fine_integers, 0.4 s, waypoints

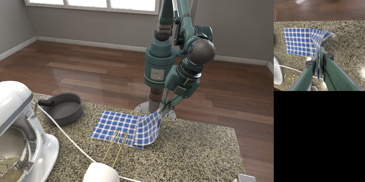R 918 111 188, 1 -32 -95, -1 95 -32, 3. Camera 1460 120 723, -75 -18 -63, -24 97 0
91819,11098,18757,-205,30962,-5025,283

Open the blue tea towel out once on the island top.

91606,24217,9907,-246,30607,-7007,549
